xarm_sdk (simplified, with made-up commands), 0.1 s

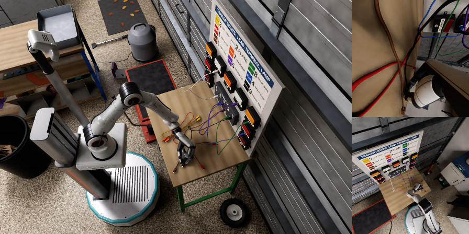R 555 -78 17, -26 -79 -56, 95 -30 -1, 0, tips 21 51 176, 22 82 178, 9 62 105, -14 57 94, -30 55 84. Base. Camera 557 -707 1564, -2 53 -85, 100 -5 -5
arm.set_servo_cartesian([554.7, -77.7, 16.7, -179.2, 56.0, 72.9])
arm.set_gripper_position(1)
arm.move_thumb(21.4, 50.6, 176.3)
arm.move_index(22.5, 81.7, 178.3)
arm.move_middle(9.2, 62.3, 105.5)
arm.move_ring(-14.0, 56.9, 93.5)
arm.move_little(-30.4, 55.3, 84.4)
base.move(0.0, 0.0, 0.0)

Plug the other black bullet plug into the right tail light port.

arm.set_servo_cartesian([554.7, -77.9, 16.6, -179.2, 56.0, 73.0])
arm.set_gripper_position(0)
arm.move_thumb(22.4, 62.6, 173.3)
arm.move_index(24.5, 70.7, 174.3)
arm.move_middle(9.2, 61.2, 100.7)
arm.move_ring(-14.0, 56.7, 89.7)
arm.move_little(-29.5, 56.3, 80.5)
